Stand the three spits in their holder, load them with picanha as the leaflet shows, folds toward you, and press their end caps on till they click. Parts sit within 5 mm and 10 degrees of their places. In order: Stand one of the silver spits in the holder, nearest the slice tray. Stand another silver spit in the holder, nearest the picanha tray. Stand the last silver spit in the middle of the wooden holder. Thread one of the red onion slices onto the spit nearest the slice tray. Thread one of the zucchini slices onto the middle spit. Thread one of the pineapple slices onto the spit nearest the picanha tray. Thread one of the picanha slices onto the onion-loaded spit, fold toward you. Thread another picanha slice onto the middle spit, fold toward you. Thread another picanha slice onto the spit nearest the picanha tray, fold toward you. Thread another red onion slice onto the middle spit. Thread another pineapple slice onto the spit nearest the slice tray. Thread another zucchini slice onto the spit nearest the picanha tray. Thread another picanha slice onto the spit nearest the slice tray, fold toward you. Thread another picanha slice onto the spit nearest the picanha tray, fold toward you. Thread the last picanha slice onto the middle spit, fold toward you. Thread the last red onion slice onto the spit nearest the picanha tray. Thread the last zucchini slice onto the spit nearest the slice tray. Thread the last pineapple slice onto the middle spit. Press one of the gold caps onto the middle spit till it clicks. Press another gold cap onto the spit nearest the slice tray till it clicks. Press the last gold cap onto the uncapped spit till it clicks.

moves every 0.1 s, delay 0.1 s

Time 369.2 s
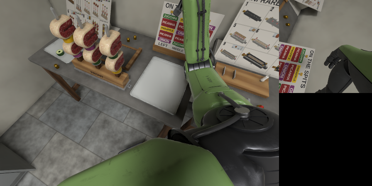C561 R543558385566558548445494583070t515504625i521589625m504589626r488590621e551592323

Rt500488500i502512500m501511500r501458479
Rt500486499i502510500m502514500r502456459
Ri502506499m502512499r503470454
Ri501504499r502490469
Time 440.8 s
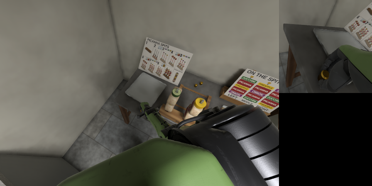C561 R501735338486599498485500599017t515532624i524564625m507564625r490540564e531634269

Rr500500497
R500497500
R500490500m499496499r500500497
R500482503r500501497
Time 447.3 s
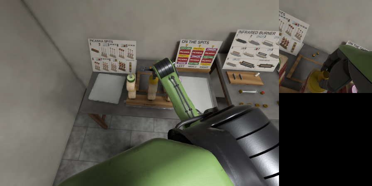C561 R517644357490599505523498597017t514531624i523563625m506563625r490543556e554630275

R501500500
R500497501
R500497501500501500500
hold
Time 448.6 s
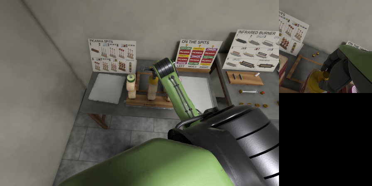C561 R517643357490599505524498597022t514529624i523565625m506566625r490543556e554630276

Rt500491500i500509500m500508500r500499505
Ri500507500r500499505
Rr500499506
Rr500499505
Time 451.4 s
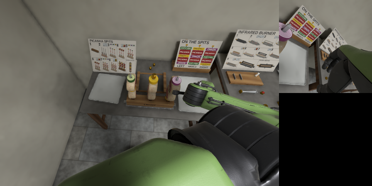C561 R575639320539592494553483583040t515519624i523574625m506574625r490540566e607591265

B512500481
B520499469
B527499458
R500500502 B534499450
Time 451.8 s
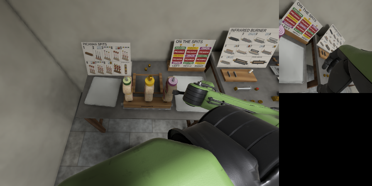C561 R575639320539592495553483583040t515519624i523574625m506574625r490540566e607591266

R500500501 B539498442
B543498433
B546497428
R501500500 B548497425
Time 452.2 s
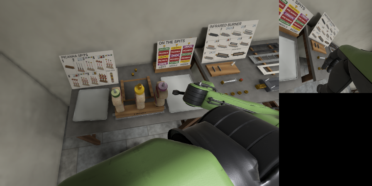C561 R575639320539592494553482583040t515519624i523574625m506574625r490540566e607590265

B549496423
B550496423
B549496425
B547497429
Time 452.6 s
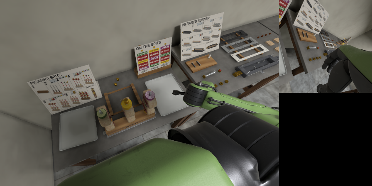C561 R575639320539592495553482583040t515519624i523574625m506574625r490540566e607590265

B543497433
B539497439
B534498447
B528498458
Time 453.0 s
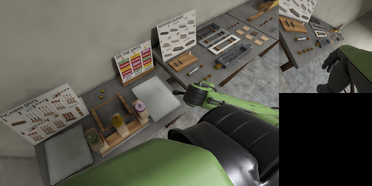C561 R575639319539592494553483583040t515519624i523574625m506574625r490540566e607590265

B522499467
B515499478
R500499499 B507499489
R499499500 B501499498
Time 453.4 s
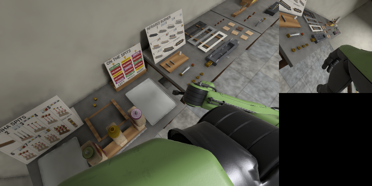C561 R575639319539592494553483583040t515519624i523574625m506574625r490540566e607590264

R500499499 B499499505
B500499511
B500499519
B500499527
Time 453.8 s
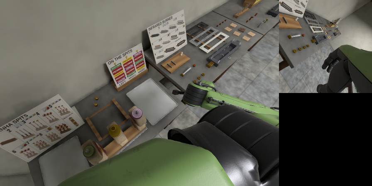C561 R575639320539592495553482583040t515519624i523574625m506574625r490540566e607591265

B500499533
R499499500 B500499539
B500499545
R499500500 B500499551
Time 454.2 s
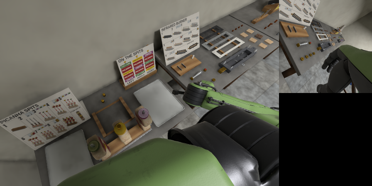C561 R575639320539592494553483583040t515519624i523574625m506574625r490540566e608591263

B501499556
B501499561
B500499566
B500499571
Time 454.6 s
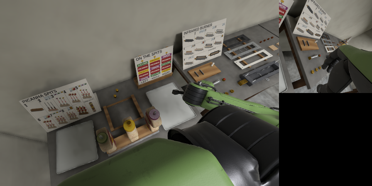C561 R574639320539592494553483583040t515519624i523574625m506574625r490540566e608591262

B501499573
B501499576
B500499579
B501499581
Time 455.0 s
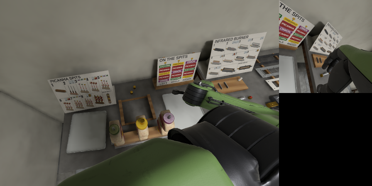C561 R574639320539592494553483583040t515519624i523574625m506574625r490540566e608591262

R499499500 B501499582
B501499584
B501499585
B501499584
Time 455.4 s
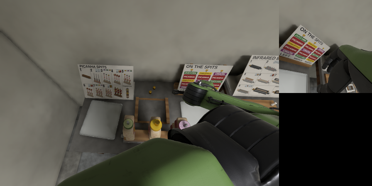C561 R574639320539592494553483583040t515519624i523574625m506574625r490540566e608591261

B501499584
B501499583
B501499581
B501498578
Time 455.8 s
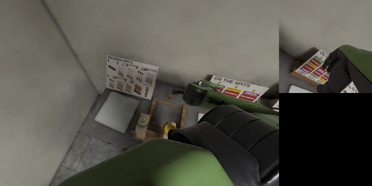C561 R574639320539592494553483583040t515519624i523574625m506574625r490540566e608591262

B501498575
B501498572
R500500499 B501498569
B502498564
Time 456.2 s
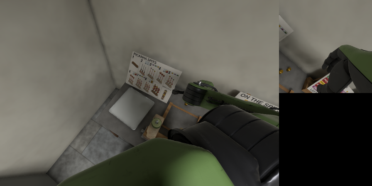C561 R574639320539592494553483583040t515519624i523574625m506574625r490540566e608591262

B502498559
B501498555
B501498550
B502498543
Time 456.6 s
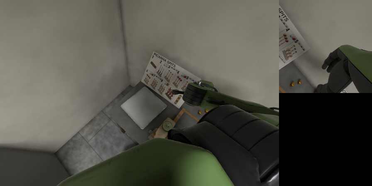C561 R574639320539592494553483583040t515519624i523574625m506574625r490540566e608591263

B502498537
B502498532
R500500500 B502498525
R501500499 B502498518
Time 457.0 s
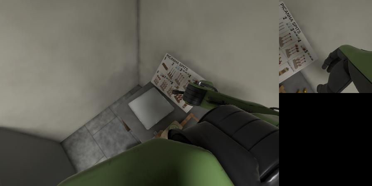C561 R574639320539592494553483583040t515519624i523574625m506574625r490540566e607591264

B501498512
hold
hold
hold
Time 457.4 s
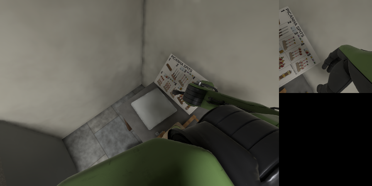C561 R575639320539592494553483583040t515519624i523574625m506574625r490540566e607591265

hold
hold
R500501500 B500500500
R500506500e500506500
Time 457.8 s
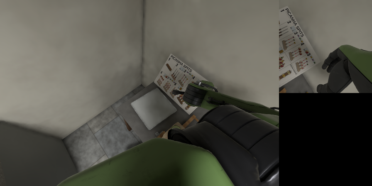C561 R575639320539592494553483583040t515519624i523574625m506574625r490540566e607591265

R500513499e500514500
R499520499e500520499
R499525500e500523499
R499528501e499524498
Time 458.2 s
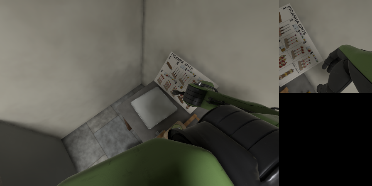C561 R575639320539592494553483583040t515519624i523574625m506574625r490540566e607589265

R499524500e499523499
R499522499e500522500
R499523500e500522499
R499523500e500523500
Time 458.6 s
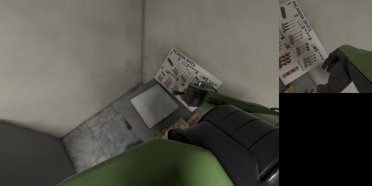C561 R575640320538592494553483583040t515519624i523574625m506574625r490540566e607589264

R499522500e500523500
R499522500e500522500
R499519500e500522501
R499513500e500518502
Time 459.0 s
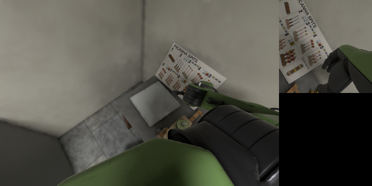C561 R575640320538592494553483583040t515519624i523574625m506574625r490540566e607590264

R499506500e500509501
hold
hold
R506511505503504503500
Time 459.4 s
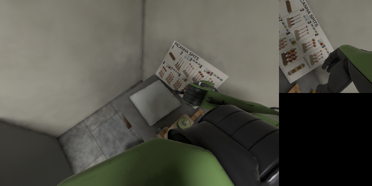C561 R574639320539592494553483583040t515519624i523574625m506574625r490540566e607591265

R513524511506509506500t500504500i500498500m500498500r500500499
R522537515509514509500t500500501i501500500m501500500r499500500
R529546516511517511500t500504500i500498500m500498500r500500499
R537549512513519512500t500499500i501500500m500501500r500500501
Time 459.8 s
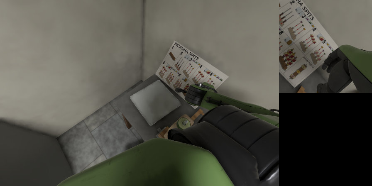C561 R581651325529596499567481572038t515521625i524573625m507573625r490540566e607591263

R542548508514519512500i499500500
R546546502513519511500i500501500m500501500
R548543496513520510500
R551539491513520510500
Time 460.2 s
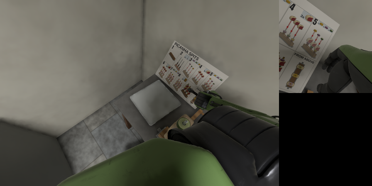C561 R599672328514598511587482545038t515521624i524573625m506574625r490540566e607592258

R553535486513519509500
R554530480512519508500
R554526477512519508500
R553522473512519507500
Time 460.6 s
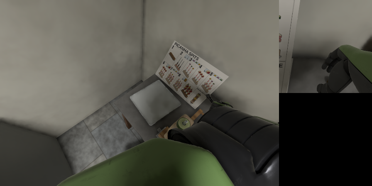C561 R622687322506596527598490515038t515520624i524574625m506574625r490540566e607593254

R551517470511518506500
R543511473509515505500
R532507478507511504500
R517503487504507502500
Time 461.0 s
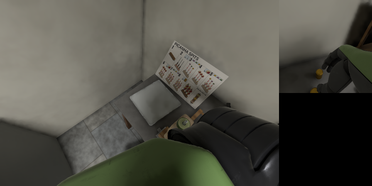C561 R642694311505591540599499490038t515520624i524574625m506574625r490540566e607593250

R505501496
R500500500
hold
hold
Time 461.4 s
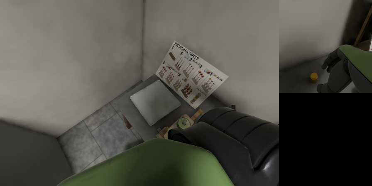C561 R645695309506591542599500485038t515520624i524574625m506574625r490540566e607594249

hold
hold
R498500501
hold
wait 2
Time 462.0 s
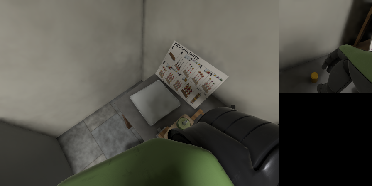C561 R645695309506591542599500486038t515520624i524574625m506574625r490540566e607594249

R507505509500497500500
R513511518500495500500
R512515518500498500500
R507517513500502499500
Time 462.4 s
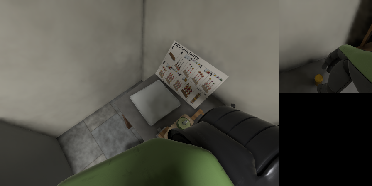C561 R648698314504591542599500490038t515520624i524574625m506574625r490540566e604598251

R503517507500506499500
R500515502500508500500
R499508500500506500500
R500502500
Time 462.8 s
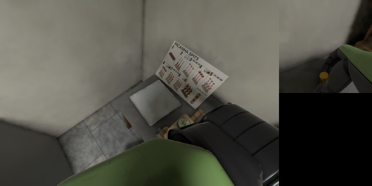C561 R650705316508591541598500481038t515520624i524574625m506574625r490540566e596608257

hold
hold
Rt500504500i500496500m500496500
Rt500512500i500488500m500488500
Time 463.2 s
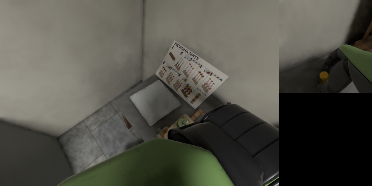C561 R650705316508591541598500480038t515520624i524574625m506574625r490540566e595609258

hold
Rt500504499i500498499m500498499r500500499
Rt500507498i499498499m500499499r500500497
Rt501510497i499497499m500497498
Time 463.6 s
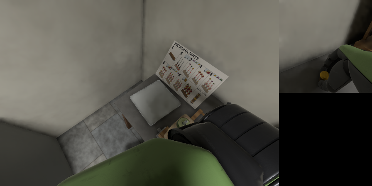C561 R650705316508591541598500480021t515529624i524565625m506565625r490540566e595609258

R500498500500499500500r500500497
R500491500500495500500i499495499m500495499r500500497
R499483501499491499500r500500497
R492478507497490497500t501508498r500500497
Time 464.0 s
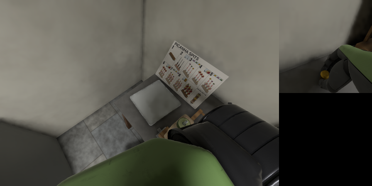C561 R650703316507591541599500485017t515532623i523564625m506564625r490540562e597607257

R482477513494490495500i500495499m500495498r500501497
R467476520491491492500t500509498
R454475524488492489500r500501497
R448473523487493490500
